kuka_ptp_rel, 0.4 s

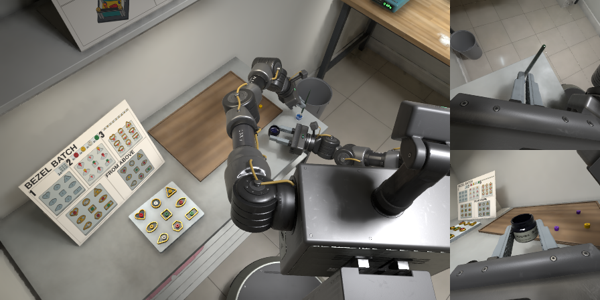R joints 47 9 -98 64 20 23 -124, 539 141 89, 26 97 0, 97 -26 0, 42. L joints 69 8 -72 39 -60 9 33, 675 29 101, 11 -64 -76, -99 -17 0, 5. Torso joints 861. Base. Camera -264 350 1267, 52 -2 -86, 4 -100 4

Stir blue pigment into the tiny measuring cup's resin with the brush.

R: PTP_REL {A1 0.04, A2 -0.10, A3 -0.08, A4 0.17, A5 -0.04, A6 -0.32, A7 -0.12}
R: GRIP(32.7)
L: PTP_REL {A1 -1.07, A2 2.51, A3 1.69, A4 4.17, A5 -0.61, A6 -1.79, A7 0.59}
L: GRIP(0.0)
